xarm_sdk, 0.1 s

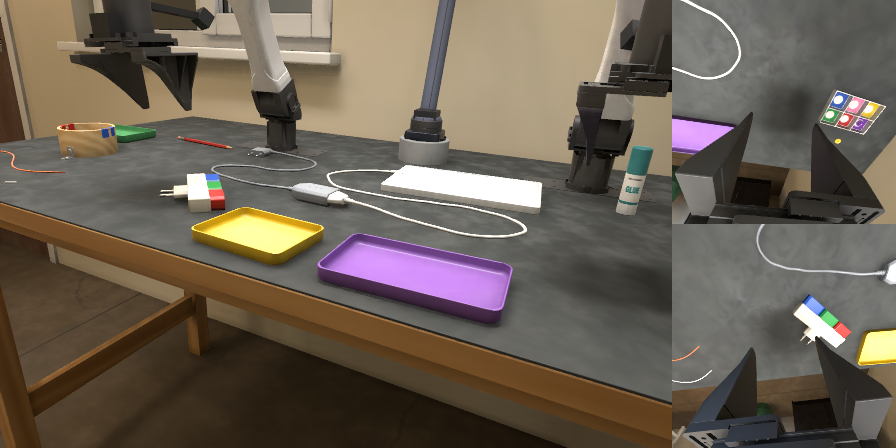R 398 -297 127, -2 5 -100, -2 100 5, 75. L 398 298 116, -3 0 -100, 5 100 0, 75. Camera 926 203 206, -86 -36 -36, -40 92 4
right.set_servo_cartesian([398.5, -297.2, 127.2, 177.3, -1.2, -178.5])
right.set_gripper_position(850)
left.set_servo_cartesian([398.0, 297.8, 116.1, 179.9, -1.6, 177.1])
left.set_gripper_position(850)

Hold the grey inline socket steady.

left.set_gripper_position(777)
